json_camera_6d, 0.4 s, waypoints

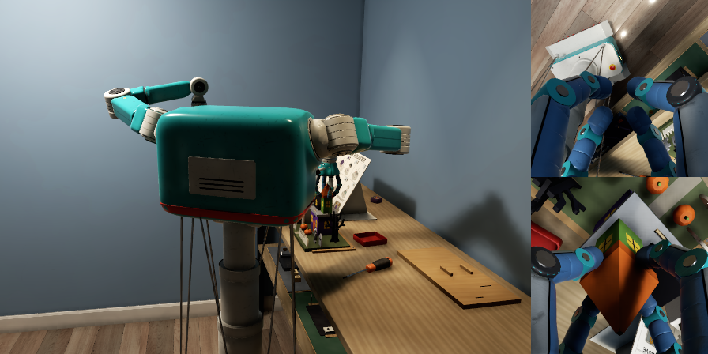R 234 64 1812, -1 97 24, -17 -24 96, 35, tips 0 -25 123, 25 0 123, 0 24 123, -24 0 123. L -251 -128 1823, -1 97 23, -8 -23 97, 20, tips 0 17 123, 17 0 123, 0 -17 123, -17 0 123. Base. Camera 658, 0 -97 -23
{"right": {"position": [0.234, 0.064, 1.812], "rotation": [-0.986, 0.031, -0.163, -0.166, -0.240, 0.956], "gripper": 0.035, "thumb": [0.000, -0.025, 0.123], "index": [0.025, 0.000, 0.123], "middle": [0.000, 0.024, 0.123], "ring": [-0.024, 0.000, 0.123]}, "left": {"position": [-0.251, -0.128, 1.823], "rotation": [-0.996, 0.006, -0.084, -0.083, -0.230, 0.970], "gripper": 0.020, "thumb": [0.000, 0.017, 0.123], "index": [0.017, 0.000, 0.123], "middle": [0.000, -0.017, 0.123], "ring": [-0.017, 0.000, 0.123]}, "base": [0.000, 0.000, 0.000]}

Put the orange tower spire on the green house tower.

{"right": {"position": [0.235, 0.066, 1.814], "rotation": [-0.986, 0.031, -0.163, -0.166, -0.239, 0.957], "gripper": 0.044, "thumb": [0.000, -0.029, 0.123], "index": [0.029, 0.000, 0.123], "middle": [0.000, 0.028, 0.123], "ring": [-0.028, 0.000, 0.123]}, "left": {"position": [-0.251, -0.128, 1.823], "rotation": [-0.996, 0.006, -0.084, -0.083, -0.231, 0.970], "gripper": 0.021, "thumb": [0.000, 0.017, 0.123], "index": [0.016, 0.000, 0.123], "middle": [0.000, -0.017, 0.122], "ring": [-0.018, 0.000, 0.123]}, "base": [0.000, 0.000, 0.000]}
